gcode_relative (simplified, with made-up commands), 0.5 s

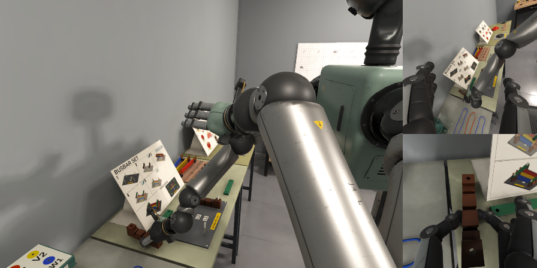R 701 -75 884, 69 -33 -64, -33 -94 12, 21, tips 0 -20 144, 23 87 141, 0 18 146, -23 87 141. L 434 49 1381, 37 -85 -37, -88 -21 -42, 126, tips 0 76 145, 23 -74 147, 0 -74 147, -23 -74 147. Base. Camera 378 631 1548, 15 -94 -31, -99 -16 1

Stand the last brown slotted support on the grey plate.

T1 G91 G1 X-46.1 Y9.2 Z64.5 A0.1 B0.0 C-0.2 S6.1
T1 M100 (index) 0.0 -8.5 4.6
T2 G91 G1 X0.0 Y-0.4 Z0.0
